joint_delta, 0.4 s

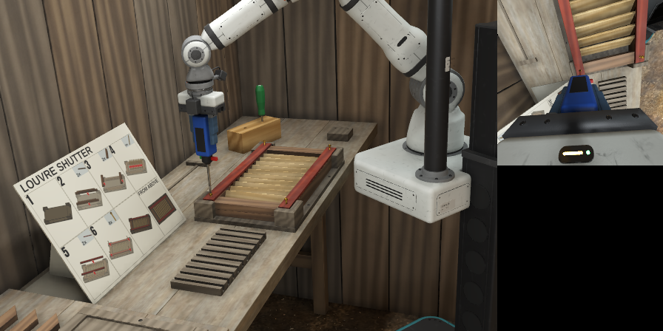R joints -61 35 86 0 59 125, 350 521 219, 0 0 -100, -90 -45 0, 42. Torso joints 529. Base. Camera -1087 1289 769, 79 -49 -36, -55 -83 -7

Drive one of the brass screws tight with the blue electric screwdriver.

R500503506498490502488 B500500500
